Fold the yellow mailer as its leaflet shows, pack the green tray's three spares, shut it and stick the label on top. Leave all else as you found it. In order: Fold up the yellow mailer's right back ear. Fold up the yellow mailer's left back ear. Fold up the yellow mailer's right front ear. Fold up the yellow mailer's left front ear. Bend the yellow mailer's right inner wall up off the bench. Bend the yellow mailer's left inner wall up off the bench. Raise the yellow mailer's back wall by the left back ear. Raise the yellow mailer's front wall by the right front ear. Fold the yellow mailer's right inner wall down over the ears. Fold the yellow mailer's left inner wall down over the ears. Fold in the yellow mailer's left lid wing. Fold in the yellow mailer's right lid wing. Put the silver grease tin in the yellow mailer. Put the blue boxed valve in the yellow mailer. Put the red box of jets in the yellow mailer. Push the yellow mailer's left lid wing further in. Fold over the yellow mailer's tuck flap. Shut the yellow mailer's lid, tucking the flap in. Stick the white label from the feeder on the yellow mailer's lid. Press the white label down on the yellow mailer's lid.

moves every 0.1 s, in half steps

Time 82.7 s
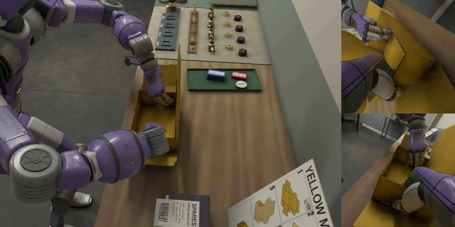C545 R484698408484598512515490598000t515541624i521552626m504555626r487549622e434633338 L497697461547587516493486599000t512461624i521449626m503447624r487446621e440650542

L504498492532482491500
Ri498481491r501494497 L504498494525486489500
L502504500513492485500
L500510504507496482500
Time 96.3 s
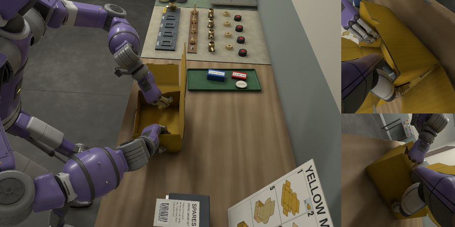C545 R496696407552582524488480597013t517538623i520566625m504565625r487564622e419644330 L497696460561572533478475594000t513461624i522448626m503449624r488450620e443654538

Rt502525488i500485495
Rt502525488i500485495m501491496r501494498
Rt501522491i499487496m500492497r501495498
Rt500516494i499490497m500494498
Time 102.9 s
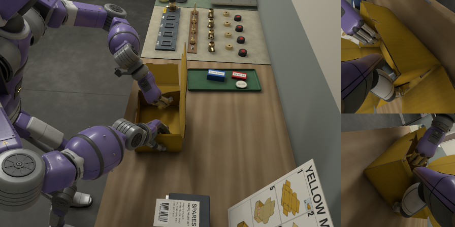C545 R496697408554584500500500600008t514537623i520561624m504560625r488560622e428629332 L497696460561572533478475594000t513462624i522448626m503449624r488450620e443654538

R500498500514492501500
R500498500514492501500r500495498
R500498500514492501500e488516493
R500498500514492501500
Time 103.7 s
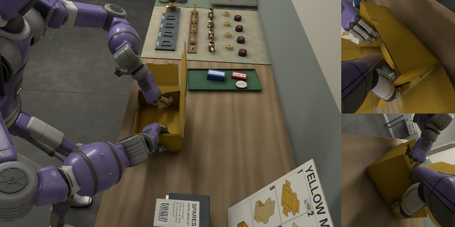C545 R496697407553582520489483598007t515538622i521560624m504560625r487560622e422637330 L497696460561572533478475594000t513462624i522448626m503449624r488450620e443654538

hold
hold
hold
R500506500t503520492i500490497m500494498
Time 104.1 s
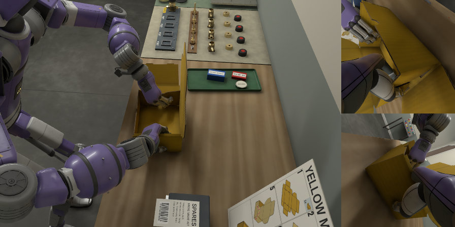C545 R497697407553582522488482598007t515538622i521560624m504560625r487560622e422638330 L497696460561572533478475594000t513462624i522448626m503449624r488450620e443654538

R500514500t503517493i500492497m500495498
R500522500t502515494i500494498m500496498
R500530500t502513495i500495498r500495498
R500538500i499495498m500497498r500496499
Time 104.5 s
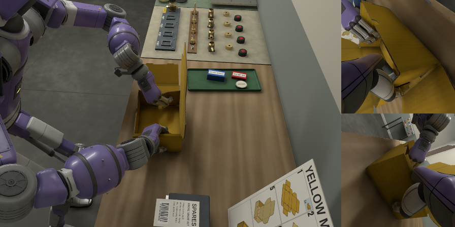C545 R497697407553582522488481597007t515538622i521560624m504560624r487559622e422639330 L497696460561572533478475594000t513461624i522448626m503449624r488450620e443654538

R500544500t502512496m500497499
Rt502511497i499496499r501497499
R500544500
hold
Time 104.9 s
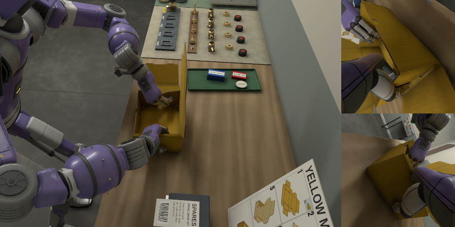C545 R496697407552583522489481598006t514537622i520558624m504559624r488559622e422639330 L497696460561572533478475594000t513461624i522448626m503449624r488450620e443654538

Ri500498499m500499499
Rt503510497
R500542500
Rt502509497i500499500
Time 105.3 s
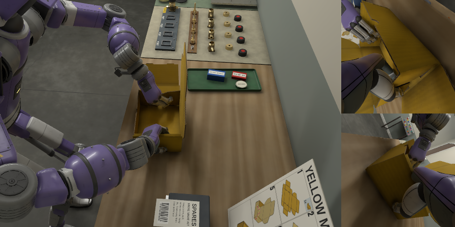C545 R496697407552583522490481598006t514537622i520558623m504559624r488559622e422639330 L497696460561572533478475594000t513461624i522448626m503449624r488450620e443654538

R500544500t502507498i500501500
R500546500t502505499m500500501
R500548500t502504499i501502501m500501501r500499500
hold
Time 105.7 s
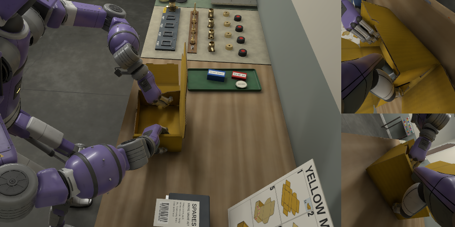C545 R496698408551583522490481598009t513536623i521560624m504559624r488559622e422639330 L497696460561572533478475594000t513462624i522448626m503449624r488450620e443654538

Rt502504499
R500546498i500501500
hold
Rt502504499
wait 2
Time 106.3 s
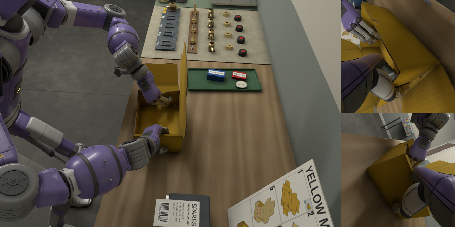C545 R497698408551583522489480597010t513536623i521561624m504560624r488559622e423640330 L496696461561572534478475594000t513462624i522448626m503449624r488450620e443654538

R500530500498494494500t503506499i500499500e496512502
R502516500t503507498e498504500
R502506502498496492500t503508498i500497499m500499499r500497499e496500498
R500498502496500492500m500498500
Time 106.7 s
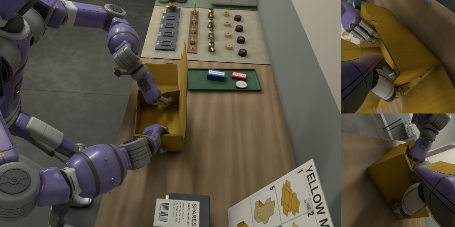C545 R497697408551583522487482598009t514536623i521560624m504559624r488559622e423638330 L496696460561572534478475594000t513462624i522448626m503449624r488450620e443654538

R502500504490504494500
R500502506488506495500t501508498i500499500
R500510504492504498500
R500520504i500499500
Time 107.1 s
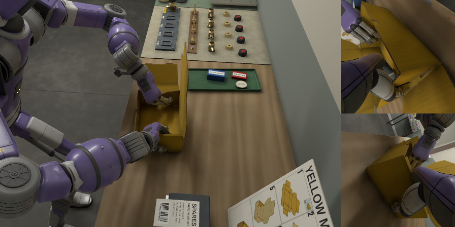C545 R497697408553583515490488599007t516536623i521559624m504558625r487558622e425634330 L496696460561572534478475594000t513462624i522448626m503449624r488450620e443654538

R500528502t500509497i500499500m500499499
R500534502t501509497
R500536502
R500540500
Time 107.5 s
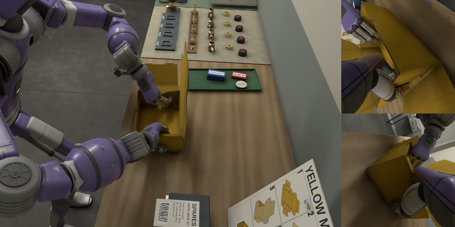C545 R497698408553584515491488599008t514535623i521558624m504558624r487557621e425634331 L496696460561571534478475594000t513462624i522448626m503449624r488450620e442654538

hold
R500534498500498498500
hold
hold
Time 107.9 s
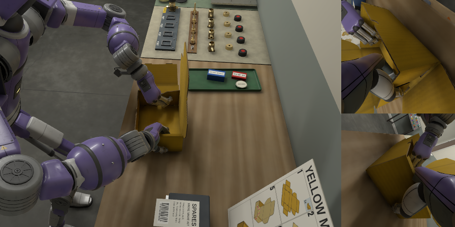C545 R497698408552584513492489599008t513535623i521558624m504557624r487557621e426634331 L496696460561571534478475594000t513462624i522448626m503449624r488450620e442654538

L504516504t504476490i498516493m501504498r500501500
L504510504t501492497i499505498m500501499
L504506502t500501500i500499500m500499500r500499500
L504500502t500501500m500499500r500498500
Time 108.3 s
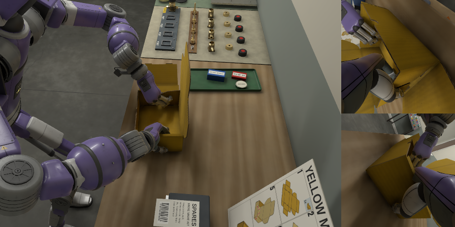C545 R497698408552584513493489599008t513535623i521558624m504557624r487557621e426634331 L496695461562571534478474594001t512464624i522447626m503448624r488450620e443654538

L500488500t500501500i500498500m500498500r500497500
L494472496t500501500i500498500m500497500r500496500
L484444491t501505500i500492500m500494500r500493500
R498534500 L478422491t502511500i500487500m500489501r500488501
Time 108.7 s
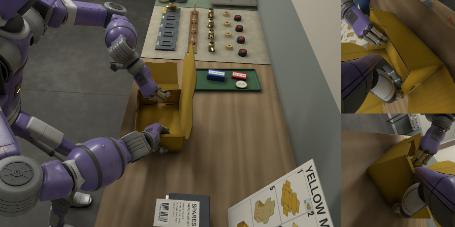C545 R497698408552584514492489599007t513536623i521558624m504558624r487557621e426634331 L494686460563570534477474594009t513467625i522443626m503444624r488444620e443652538

R498538500 L478416499498502504500t502514500i500482500m500487501r500483501
R498540500 L479424513494502510500t501510500i499488499m500487501
R498544500 L488444538487504519500t501504499r500492501
R498546500 L497468558481506527500t501500500
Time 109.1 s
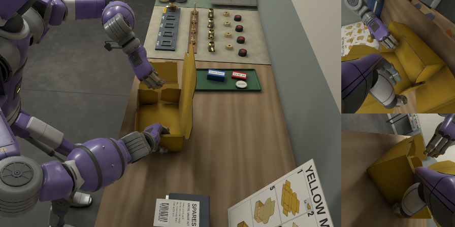C545 R497699408552584514492488599007t513536623i521558624m504558624r487557621e426634331 L489672465557578527482479596034t515478624i521428625m503429625r488429621e443643543

R498548500 L505482566479506529500
L507490568479506529500r500499500
L507492568479506529500i500501500
L509492570477506529500
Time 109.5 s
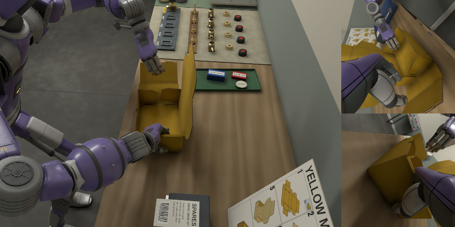C545 R497699408551585514492488599007t513536623i521558624m504558624r487557621e426635331 L488669479540591511490492599034t515478625i521428625m503429625r487428622e430636556

L509494568477506529500
L509494568479506531500
L507494568479506531500
L507494568479508531500
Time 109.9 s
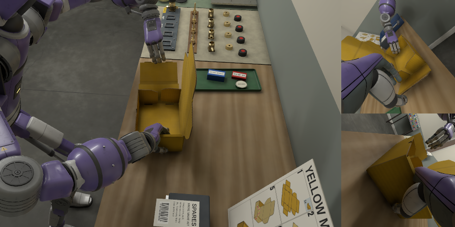C545 R497699408551585514492488599007t513536623i521558624m504558624r487557621e426635331 L488667494519598494495507600033t515477625i521429625m503429625r487428622e422633560

L507500568477508529500e494496504
L507512562477506527500e496500502
L508538548477504519500
L507564530479504513500
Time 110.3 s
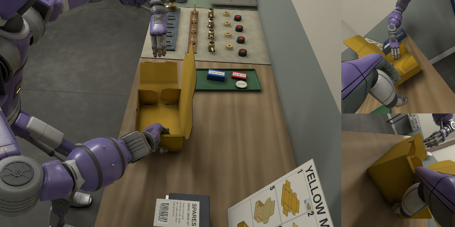C545 R497699408551585514492489599007t513536623i521558624m504558624r487557621e426635331 L488672505503597476497524597033t515477625i521429625m503429625r487428622e421634561

L505572516484502507500
L504562506490500502500
L504538500496500500500
hold
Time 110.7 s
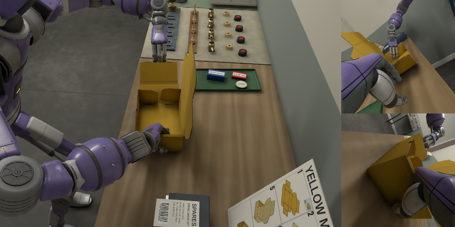C545 R497699408551585514492489599007t513536623i521558624m504558624r487557621e426635331 L488682506501595469497531595033t515477625i521429625m503429625r487428622e420638560

hold
hold
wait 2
L508502498
hold
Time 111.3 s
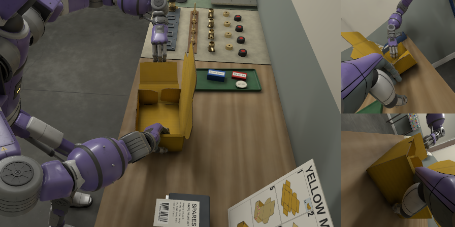C545 R497699408551585514492489599007t513536623i521558624m504558624r487557621e426635331 L488682506501595469497531595033t515477625i521429625m503429625r487428622e421638560

hold
hold
R500536496t502505499
R502528492t500499500r500499500e492516498
